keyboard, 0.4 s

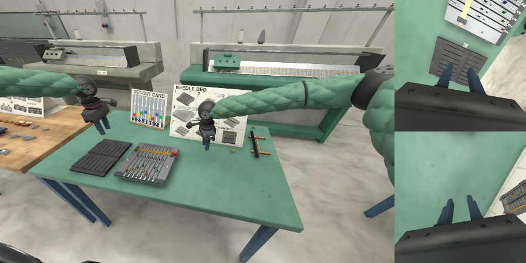R 46 499 535, 0 100 0, -27 0 96, 32. L -450 397 539, 0 100 0, -2 0 -100, 36. Base. Head 12 37. Camera 589, 0 60 80, 100 0 0

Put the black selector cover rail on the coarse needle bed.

R> d76 w13 e33
